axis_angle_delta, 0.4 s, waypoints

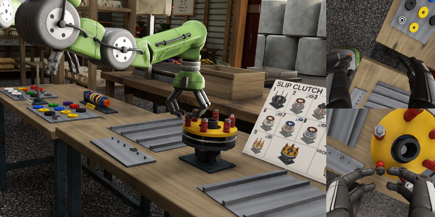R 492 -282 977, 0 0 -100, 18 -98 0, 24, tips 18 -20 131, 18 20 131, -18 20 131, -18 -19 130. L 622 416 1036, 1 0 -100, 100 9 1, 126, tips 19 74 147, 18 -74 147, -18 -74 146, -18 74 147. Base. Camera -482 -799 1250, 83 52 -22, 54 -84 6

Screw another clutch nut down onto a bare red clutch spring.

right position: 0.0 0.1 0.0; rotation: -0.03 0.00 -1.00 1.0; gripper: 1.6; thumb: 0.0 0.5 0.0; index: 0.0 -0.5 0.0; middle: 0.0 -0.5 0.0; ring: 0.0 0.4 0.0
left position: 0.0 0.0 0.0; thumb: 0.0 -0.1 0.1; index: 0.0 0.1 0.0; middle: 0.0 0.0 0.0; ring: 0.0 0.1 -0.1
base: 0.0 0.0 0.0
